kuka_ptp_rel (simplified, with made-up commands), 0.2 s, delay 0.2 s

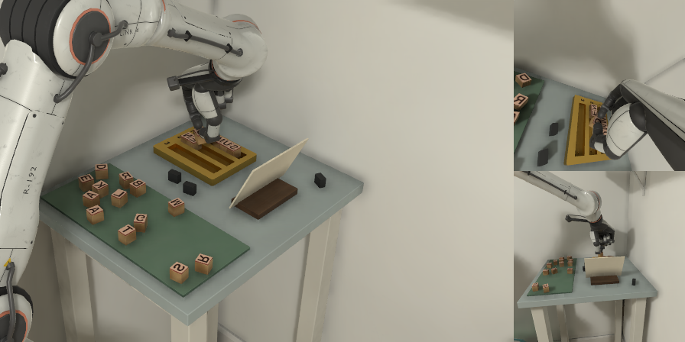R joints 2 26 91 31 53 -100, 716 102 72, 9 0 -100, 58 81 5, 4, tips 25 48 155, 26 83 157, 9 64 89, -14 60 79, -31 60 72. Torso joints 386. Camera -270 -539 769, 74 38 -55, 49 -87 6

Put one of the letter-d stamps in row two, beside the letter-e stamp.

PTP_REL {A1 -0.01, A2 4.37, A3 -6.35, A4 -3.18, A5 7.21, A6 -6.33}
GRIP(0.0)
